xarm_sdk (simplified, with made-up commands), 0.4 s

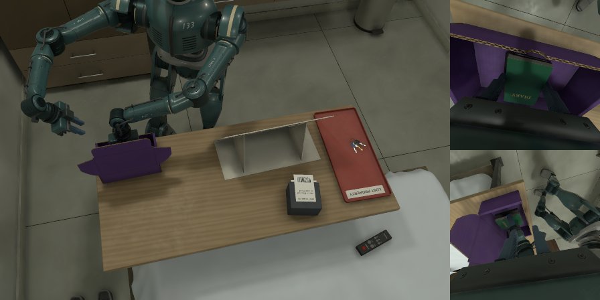R 530 -247 1008, -28 42 -87, -89 -44 7, 30. L 519 -92 845, 19 9 -98, -45 89 0, 74. Base. Camera 1222 417 2283, -50 -8 -86, -23 97 4
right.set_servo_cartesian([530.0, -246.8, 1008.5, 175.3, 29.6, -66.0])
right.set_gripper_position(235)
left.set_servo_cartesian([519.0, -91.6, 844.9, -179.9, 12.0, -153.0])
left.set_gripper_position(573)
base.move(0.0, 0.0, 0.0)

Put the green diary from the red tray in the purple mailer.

right.set_servo_cartesian([529.7, -246.4, 1008.8, 175.3, 29.6, -66.0])
left.set_servo_cartesian([519.1, -91.8, 837.7, -179.8, 12.0, -153.0])
left.set_gripper_position(496)
